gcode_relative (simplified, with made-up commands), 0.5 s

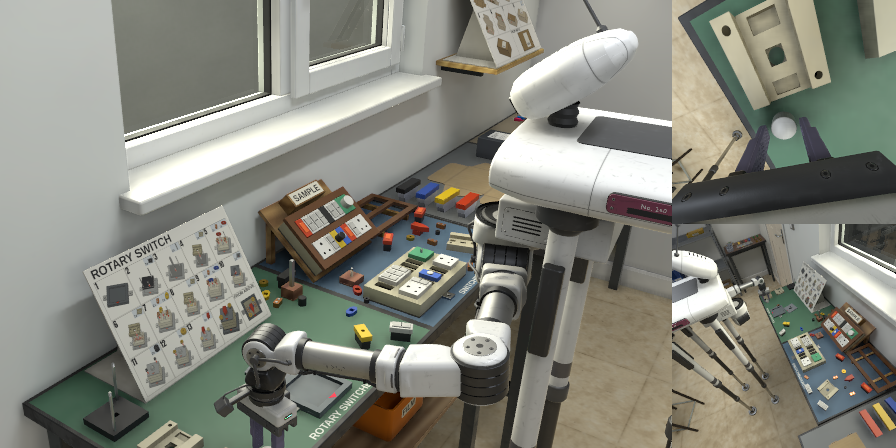R 519 437 29, 0 0 -100, 97 -24 0, 42. Base. Camera -72 1303 971, 43 -80 -42, -88 -48 3

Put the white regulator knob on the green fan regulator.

G91 G1 X0.1 Y0.1 Z-7.0 A0.0 B0.0 C0.0 S1.8
